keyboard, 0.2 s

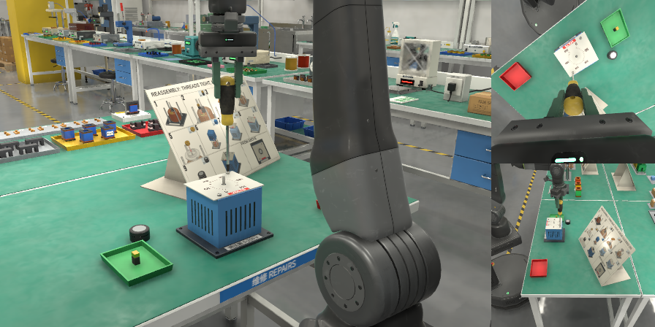R -37 174 966, -1 100 0, -98 -1 -20, 31. Base. Camera 469, 0 32 95, 100 -1 0

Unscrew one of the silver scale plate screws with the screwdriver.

> r5 e22 x9
